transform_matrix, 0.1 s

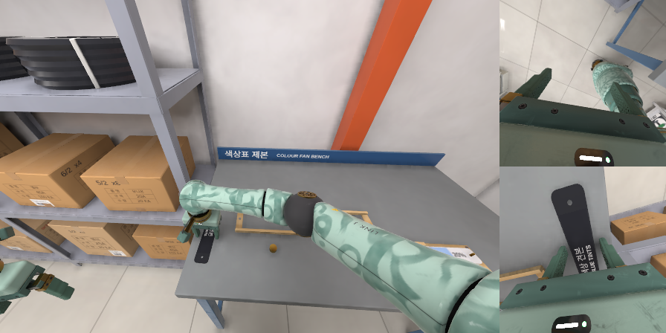R 472 69 14, 0 0 -100, 29 96 0, 60. L 328 418 127, 0 0 -100, 0 -100 0, 110. Base. Head -11 39. Camera 140 -17 575, 76 -15 -63, -20 -98 0
right matrix: -0.957 0.291 0.003 0.472 0.291 0.957 0.002 0.069 -0.002 0.002 -1.000 0.014; gripper: 0.060
left matrix: 1.000 0.001 -0.001 0.328 0.001 -1.000 0.000 0.418 -0.001 0.000 -1.000 0.127; gripper: 0.110
base: 0.000 0.000 0.000
head: -0.200 0.681

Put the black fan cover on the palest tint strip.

right matrix: -0.957 0.291 0.005 0.472 0.291 0.957 0.002 0.069 -0.004 0.004 -1.000 0.011
left matrix: 1.000 0.001 0.000 0.328 0.001 -1.000 0.000 0.418 0.000 0.000 -1.000 0.127
